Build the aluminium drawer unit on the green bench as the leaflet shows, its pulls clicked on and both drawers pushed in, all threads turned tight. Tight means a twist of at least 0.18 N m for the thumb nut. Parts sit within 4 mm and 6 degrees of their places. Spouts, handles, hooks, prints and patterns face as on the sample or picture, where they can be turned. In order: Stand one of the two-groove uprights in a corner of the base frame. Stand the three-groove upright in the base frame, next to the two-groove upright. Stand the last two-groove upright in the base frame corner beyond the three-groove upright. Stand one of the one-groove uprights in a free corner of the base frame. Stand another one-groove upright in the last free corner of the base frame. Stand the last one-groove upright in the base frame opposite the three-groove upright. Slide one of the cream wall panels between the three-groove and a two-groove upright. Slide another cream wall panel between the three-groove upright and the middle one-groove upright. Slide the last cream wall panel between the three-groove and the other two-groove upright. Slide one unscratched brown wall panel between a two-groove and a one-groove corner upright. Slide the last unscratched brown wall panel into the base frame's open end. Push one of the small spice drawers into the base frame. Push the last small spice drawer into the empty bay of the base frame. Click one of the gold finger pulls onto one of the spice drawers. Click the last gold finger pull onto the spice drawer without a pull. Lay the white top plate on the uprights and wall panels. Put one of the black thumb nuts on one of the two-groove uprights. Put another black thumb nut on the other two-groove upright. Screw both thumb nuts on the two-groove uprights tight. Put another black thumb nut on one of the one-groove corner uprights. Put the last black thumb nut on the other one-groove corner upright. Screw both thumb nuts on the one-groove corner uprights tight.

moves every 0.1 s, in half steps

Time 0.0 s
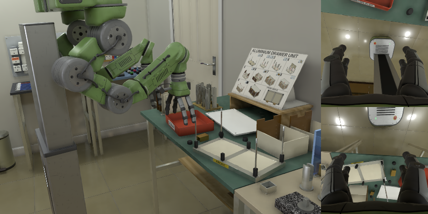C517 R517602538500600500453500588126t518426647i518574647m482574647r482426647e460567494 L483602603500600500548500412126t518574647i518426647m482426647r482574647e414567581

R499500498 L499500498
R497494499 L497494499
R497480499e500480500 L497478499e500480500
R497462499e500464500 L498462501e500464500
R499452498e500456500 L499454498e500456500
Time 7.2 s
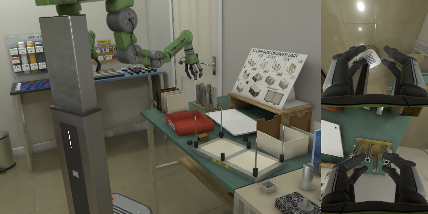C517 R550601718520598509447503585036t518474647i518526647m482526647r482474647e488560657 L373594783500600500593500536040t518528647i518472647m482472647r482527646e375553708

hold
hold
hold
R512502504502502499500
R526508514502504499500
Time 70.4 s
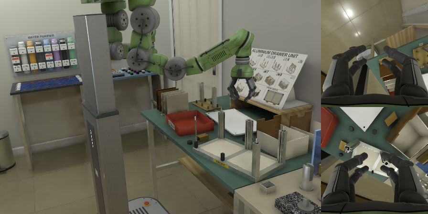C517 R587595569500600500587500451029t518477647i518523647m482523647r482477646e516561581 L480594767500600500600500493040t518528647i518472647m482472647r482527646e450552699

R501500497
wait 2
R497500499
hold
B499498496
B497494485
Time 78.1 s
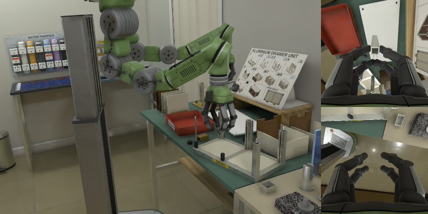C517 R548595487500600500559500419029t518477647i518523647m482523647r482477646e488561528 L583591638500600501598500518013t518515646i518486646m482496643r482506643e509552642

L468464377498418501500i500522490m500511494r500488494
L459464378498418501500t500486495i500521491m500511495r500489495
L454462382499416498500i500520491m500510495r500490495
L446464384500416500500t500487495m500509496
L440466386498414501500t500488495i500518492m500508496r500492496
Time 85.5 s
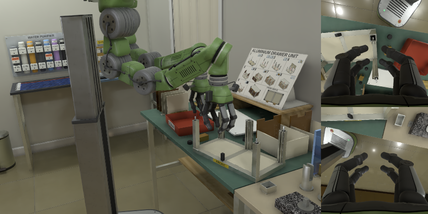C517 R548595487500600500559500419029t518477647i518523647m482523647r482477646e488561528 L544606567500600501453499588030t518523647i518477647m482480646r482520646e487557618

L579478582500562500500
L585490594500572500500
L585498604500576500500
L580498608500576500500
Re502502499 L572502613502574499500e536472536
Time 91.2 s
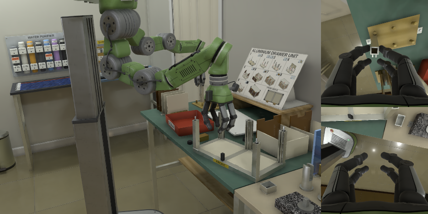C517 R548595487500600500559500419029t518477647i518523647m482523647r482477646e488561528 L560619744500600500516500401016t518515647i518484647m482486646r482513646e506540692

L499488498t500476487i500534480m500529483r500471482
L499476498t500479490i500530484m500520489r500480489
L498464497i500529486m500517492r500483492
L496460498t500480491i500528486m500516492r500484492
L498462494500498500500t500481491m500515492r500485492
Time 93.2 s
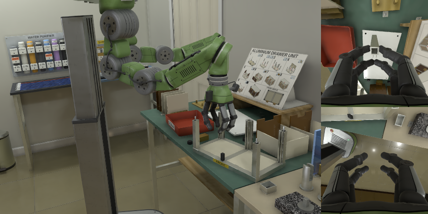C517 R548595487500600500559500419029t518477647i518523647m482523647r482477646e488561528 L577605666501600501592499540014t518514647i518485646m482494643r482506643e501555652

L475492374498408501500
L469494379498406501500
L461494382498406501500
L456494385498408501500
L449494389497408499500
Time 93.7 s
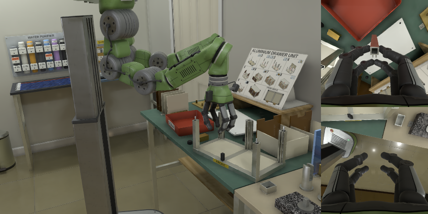C517 R548595487500600500559500419029t518477647i518523647m482523647r482477646e488561528 L569604634500600501533499594014t518514647i518485646m482494643r482506643e495562641

L447496396497406499500e467512469
L441498402498408501500e467502472
Re502502499 L440496410498412501500e465492477
L445498426498426501500
L456498445498442501500
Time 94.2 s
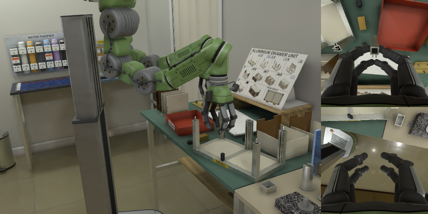C517 R548595487500600500559500419029t518477647i518523647m482523647r482477646e488561528 L556603611501600501463499593014t518514647i518485646m482494643r482506643e485563634

L470500467498462501500
L484498484498480501500
L492500496498492501500
hold
hold
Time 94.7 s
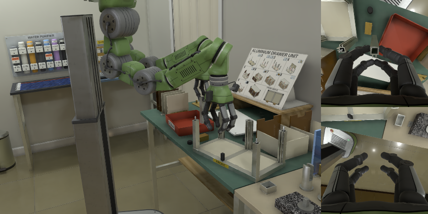C517 R548595487500600500559500419029t518477647i518523647m482523647r482477646e488561528 L551603604500600500441500581014t518514647i518485646m482494643r482506643e483565633

hold
hold
hold
L499500506
hold
hold
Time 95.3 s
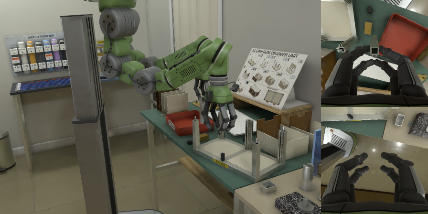C517 R548595487500600500559500419029t518477647i518523647m482523647r482477646e488561528 L551603605500600500441500581014t518514647i518485646m482494643r482506643e483565633

L497498502
hold
hold
B500495500
B501487500
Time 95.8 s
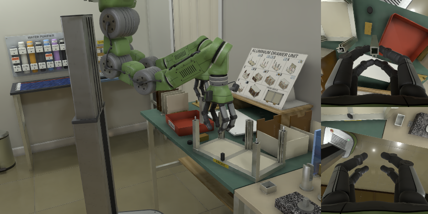C517 R548595487500600500559500419029t518477647i518523647m482523647r482477646e488561527 L551603605500600500442500581014t518514647i518485646m482494643r482506643e483565633

B501476500
B502467500
B502458500
B503451500
B503446499
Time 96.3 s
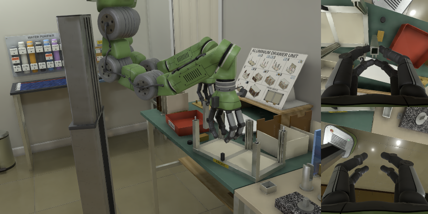C517 R550595466500600500559500419029t518477647i518523647m482523647r482477646e491561510 L553603584500600500442500581014t518514647i518485646m482494643r482506643e485565615

B503443499
B503442500
B503442500
B503443500
B503447500
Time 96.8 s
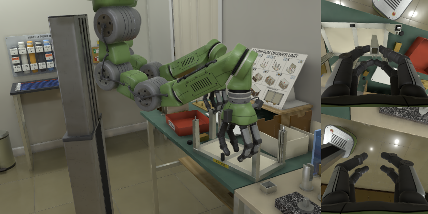C517 R553595436500600500559500419029t518477647i518523647m482523647r482477646e494561480 L556603554500600500442500581014t518514647i518485646m482494643r482506643e489565585

B503452500
B502458499
B502466499
B501475500
B501486500
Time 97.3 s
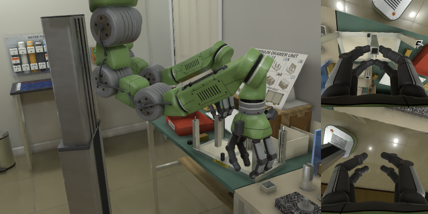C517 R555596418500600500558500419029t518477647i518523647m482523647r482477646e496561460 L558603536500600501442500581014t518514647i518485646m482494643r482506643e491565565

hold
hold
hold
hold
hold
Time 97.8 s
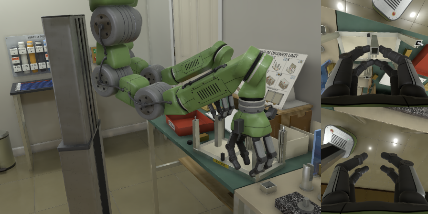C517 R555595418500600500558500419029t518477647i518523647m482523647r482477646e496561459 L558603536500600500442500581014t518514647i518485646m482494643r482506643e491565564

hold
hold
hold
hold
hold
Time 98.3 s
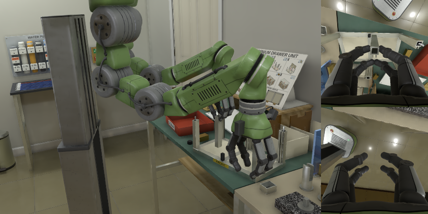C517 R555595417500600500558500419029t518477647i518523647m482523647r482477646e496561458 L558603535500600500442500581014t518514647i518485646m482494643r482506643e491565564

L498504501
L499508496
L499512496e503504498
L499512496i500516494m500505498
L499508498
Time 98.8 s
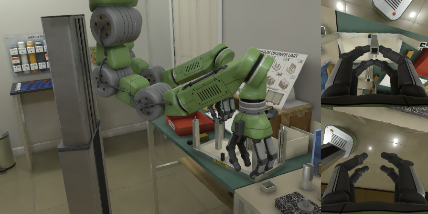C517 R555595417500600500558500419029t518477647i518523647m482523647r482477646e496561458 L559606534500600500442500581014t518514647i518485647m482494643r482506643e491566564

hold
hold
hold
Lt500489496i500516494r500496498
hold
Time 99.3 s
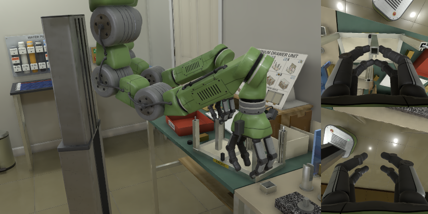C517 R555595417500600500558500419029t518477647i518523647m482523647r482477646e496561458 L559606534500600500442500581014t518514647i518485647m482493643r482506643e491566564

Lm500504498
Li500515494
L500500500t500490496i500514495m500503499r500497499
L509500489
L519502478
L514502481t500491496i500513495m500503499
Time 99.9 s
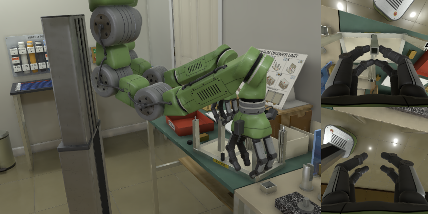C517 R555595417500600500558500419029t518477647i518523647m482523647r482477646e496561458 L562606531500600500442500581014t518514647i518484647m482493643r482506643e494566562

L504504492m500502499r500498499
L498506501
L498508504m500503499e500502500
L498510504t500490496i500515494m500504498r500496498e500502500
L499512503t500489496i500516494m500505498r500495498e500502500
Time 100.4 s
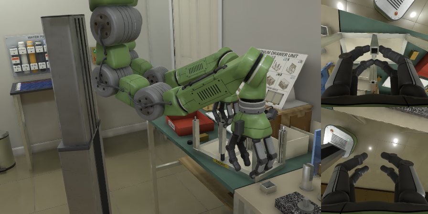C517 R555595417500600500558500419029t518477647i518523647m482523647r482477646e496561458 L562609530500600500442500581014t518514647i518485647m482493643r482506643e494567562

L499514503
L497516502500498500500
L497516502
hold
Li500515494
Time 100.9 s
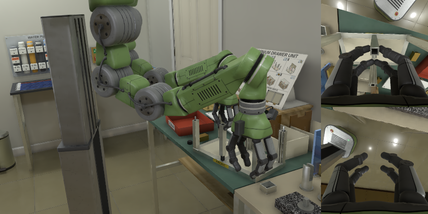C517 R555595417500600500558500419029t518477647i518523647m482523647r482477646e496561458 L562611530500600500441500581014t518515647i518485647m482493643r482506643e494568562

hold
Lt500490496i500513495m500503499r500497499
Lr500498499
Lt500491496m500502499
L497498502i500512496r500498499
hold
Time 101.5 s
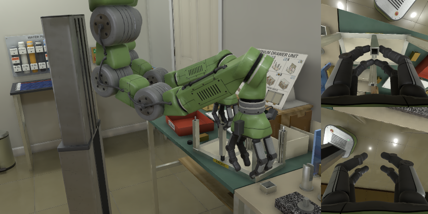C517 R555595417500600500558500419029t518477647i518523647m482523647r482477646e496561458 L562611530500600500441500581014t518515647i518485647m482493644r482506643e494568562

Lt500490496i500513495m500503499r500497499
Lt500489496i500514495m500504498r500496498
hold
L496502501503500498500
L494512494509500492500t500490496
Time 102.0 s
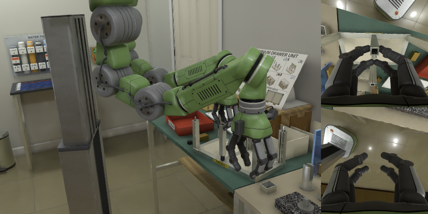C517 R555595417500600500558500419029t518477647i518523647m482523647r482477646e496561458 L562612530501600502441499581014t518515647i518485647m482493643r482506643e494568562

L494520494509500489500
L494522499i500513495m500503499r500498499
L496516501
L497512502
L499508503
